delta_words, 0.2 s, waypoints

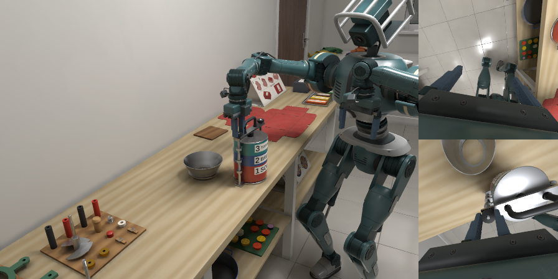R 83 496 1178, 0 100 1, 68 -1 73, 27. L 481 465 1077, 0 100 0, -55 0 83, 110. Base. Camera 1526, -2 40 92, 100 5 0

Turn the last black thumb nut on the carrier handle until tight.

R near 1 cw 30 close 4 L right 0 B500500500
